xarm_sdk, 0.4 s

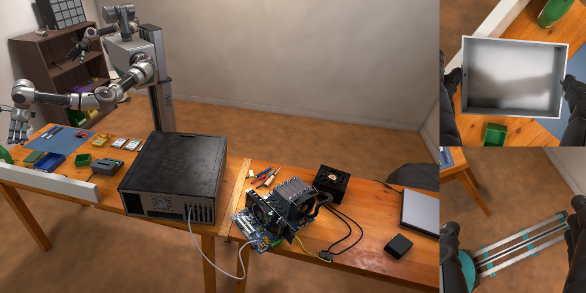R 286 -481 277, 73 15 -66, 22 -97 2, 126, tips 0 -75 145, 23 74 147, 0 74 147, -23 74 147. L 779 272 228, 40 -14 -91, -32 -95 0, 115, tips 0 68 145, 23 -82 144, 0 -65 147, -23 -82 144. Base. Camera 718 1714 944, -51 -62 -60, -77 64 0
right.set_servo_cartesian([286.1, -480.9, 277.3, 178.1, -48.3, 14.3])
right.set_gripper_position(850)
right.move_thumb(0.0, -75.4, 145.1)
right.move_index(23.0, 73.7, 146.7)
right.move_middle(0.0, 73.7, 146.7)
right.move_ring(-23.0, 73.7, 146.7)
left.set_servo_cartesian([779.1, 272.0, 227.7, -180.0, -25.0, -18.7])
left.set_gripper_position(776)
left.move_thumb(0.0, 68.2, 145.1)
left.move_index(23.0, -82.1, 143.7)
left.move_middle(0.0, -64.6, 146.8)
left.move_ring(-23.0, -82.1, 143.7)
base.move(0.0, 0.0, 0.0)

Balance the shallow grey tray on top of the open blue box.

right.set_servo_cartesian([285.1, -480.0, 278.1, 178.0, -48.3, 14.4])
right.move_thumb(0.0, -75.3, 145.1)
right.move_index(23.0, 73.6, 146.8)
right.move_middle(0.0, 73.6, 146.8)
right.move_ring(-23.0, 73.6, 146.8)
left.set_servo_cartesian([778.1, 272.8, 228.4, -180.1, -25.1, -18.7])
left.set_gripper_position(677)
left.move_thumb(0.0, 58.6, 147.5)
left.move_index(23.0, -81.8, 143.9)
left.move_middle(0.0, -50.4, 149.0)
left.move_ring(-23.0, -81.8, 143.9)
base.move(-0.1, 0.0, -0.1)
